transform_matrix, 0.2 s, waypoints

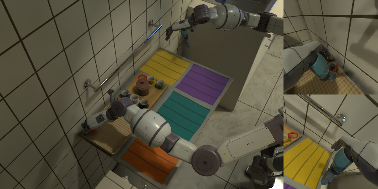R 834 -159 167, 0 0 -100, 100 0 0, 119, tips 21 -14 152, 30 130 154, 6 130 155. L 961 553 71, 43 -13 -89, -39 -92 -5, 57, tips 21 -19 153, 30 -97 154, 5 -96 154. Base. Camera 310 1066 1278, 35 -52 -78, -85 -52 -2
right matrix: 0.000 1.000 0.001 0.834 1.000 0.000 -0.001 -0.159 -0.001 0.001 -1.000 0.167; gripper: 0.119; thumb: 0.021 -0.014 0.152; index: 0.030 0.130 0.154; middle: 0.006 0.130 0.155
left matrix: 0.816 -0.389 0.427 0.961 -0.371 -0.920 -0.131 0.553 0.444 -0.052 -0.895 0.071; gripper: 0.057; thumb: 0.021 -0.019 0.153; index: 0.030 -0.097 0.154; middle: 0.005 -0.096 0.154
base: 0.000 0.000 0.000

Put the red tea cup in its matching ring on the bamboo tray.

right matrix: 0.000 1.000 0.001 0.834 1.000 0.000 0.000 -0.159 0.000 0.001 -1.000 0.167
left matrix: 0.814 -0.386 0.434 0.971 -0.370 -0.921 -0.124 0.557 0.447 -0.059 -0.892 0.063; index: 0.030 -0.096 0.154
